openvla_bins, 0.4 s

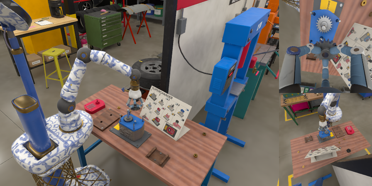R -31 94 1408, -1 83 56, 81 -32 49, 26, tips 0 -21 132, 18 11 131, -18 10 131. Base. Camera 1124, 0 -83 -55

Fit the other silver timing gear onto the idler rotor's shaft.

127 179 139 126 151 142 19 128 128 128 128 128 128 128 128 128 128 128 128
